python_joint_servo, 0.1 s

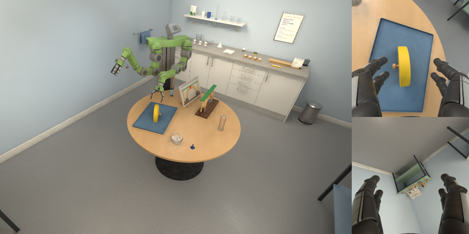R joints 70 11 81 61 127 139 66, 267 -713 479, 24 -66 -71, 94 -3 34, 126, tips 18 -74 147, 18 74 147, -18 74 147, -18 -74 147. L joints -51 38 50 17 29 -90 137, 509 -356 237, 27 -40 -88, -54 -82 21, 98, tips 18 57 147, 18 -57 147, -18 -57 147, -18 57 147. Torso joints 690. Base. Camera 2125 -958 1332, -70 37 -61, 43 90 6
right.servo_j([1.226, 0.190, 1.416, 1.071, 2.218, 2.425, 1.152])
right.gripper.move(0.126)
right.move_thumb(0.018, -0.074, 0.147)
right.move_index(0.018, 0.074, 0.147)
right.move_middle(-0.018, 0.074, 0.147)
right.move_ring(-0.018, -0.074, 0.147)
left.servo_j([-0.895, 0.656, 0.865, 0.294, 0.506, -1.566, 2.396])
left.gripper.move(0.098)
left.move_thumb(0.018, 0.057, 0.147)
left.move_index(0.018, -0.057, 0.147)
left.move_middle(-0.018, -0.057, 0.147)
left.move_ring(-0.018, 0.057, 0.147)
torso.move(0.690)
base.move(0.000, 0.000, 0.000)

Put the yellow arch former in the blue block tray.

left.servo_j([-0.894, 0.680, 0.880, 0.278, 0.521, -1.600, 2.409])
left.gripper.move(0.100)
left.move_thumb(0.018, 0.058, 0.147)
left.move_index(0.018, -0.058, 0.147)
left.move_middle(-0.018, -0.058, 0.147)
left.move_ring(-0.018, 0.058, 0.147)
